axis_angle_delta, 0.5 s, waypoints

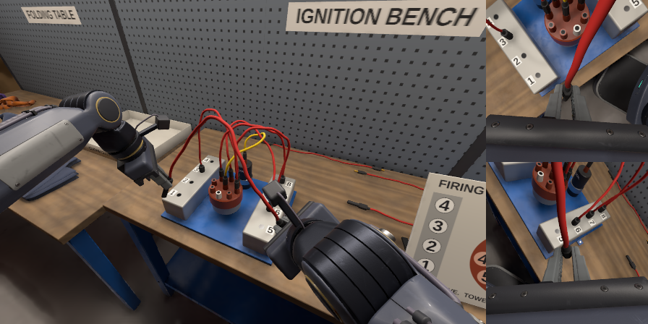R 304 -78 1087, 70 9 -70, 53 -73 43, 14. L 436 203 1086, 24 -28 -93, -90 -42 -11, 13. Base. Camera 58 1 1433, 80 1 -60, 1 -100 0

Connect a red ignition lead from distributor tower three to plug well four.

right position: -0.6 1.4 0.7; rotation: 0.74 0.09 -0.66 5.2; gripper: 0.0
left position: 2.1 0.6 0.2; rotation: -0.54 -0.26 -0.80 3.8; gripper: 0.0
base: 0.0 0.0 0.0
